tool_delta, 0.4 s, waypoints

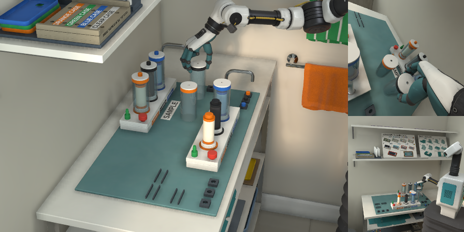R 76 905 1854, -1 100 0, -95 -1 -32, 50, tips 15 13 124, 25 78 125, 6 78 125, -9 40 60, -21 40 54. Base. Camera 1889, 0 51 86, 100 1 0

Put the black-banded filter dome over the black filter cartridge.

R554485410500501467486t502528494i498485497m500485496r499501498l500501498 B500500500
